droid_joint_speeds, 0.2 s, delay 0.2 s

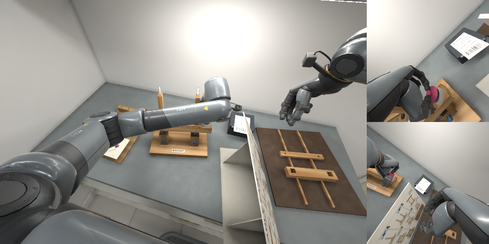R joints 101 81 -93 117 103 -70 53, 523 -191 336, -46 8 -88, 89 6 -46, 25, tips 17 26 124, 25 67 125, 6 67 125, -13 40 67. L joints 52 31 -58 96 32 -96 66, 595 67 172, -21 17 -96, -97 -14 19, 2, tips 17 -32 107, 25 -57 109, 6 -44 68, -13 -41 60. Torso joints 693. Base. Head 17 49. Camera 125 23 685, 63 19 -75, 29 -96 0

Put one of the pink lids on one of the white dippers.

[0.00, 0.00, 0.00, 0.00, 0.00, 0.00, 0.00, 0.75, 0.000, 0.000, 0.000, 0.000, 0.000, 0.000, 0.000, 0.000, 0.000, 0.000, 0.000, 0.000, -0.03, -0.01, 0.05, -0.03, 0.05, 0.04, 0.02, 1.00, 0.000, 0.000, 0.000, 0.000, 0.000, 0.000, 0.000, 0.000, -0.009, 0.000, 0.000, 0.000, 0.000, 0.000, 0.000, 0.00, 0.00, 0.00]
